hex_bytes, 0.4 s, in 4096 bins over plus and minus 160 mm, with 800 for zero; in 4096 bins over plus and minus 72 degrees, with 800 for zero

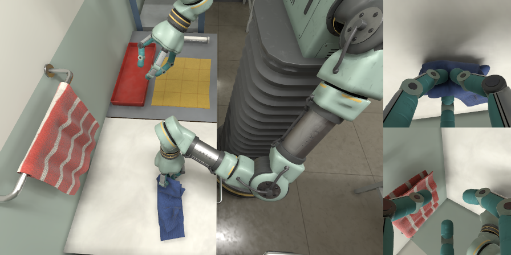R -131 456 453, -58 74 -34, 76 34 -55, 47, tips 0 -31 147, 27 16 147, -27 16 147. L -87 718 194, -12 96 -25, 98 15 10, 11, tips 0 13 147, 6 -3 149, -18 -9 148. Base. Camera 1556, -1 88 48, 100 1 0

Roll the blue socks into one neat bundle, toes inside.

7FD803801800800800AC880080080080080080080080080063C7D08256C9A39655C9980069871166C8EA6449B990467F800800800
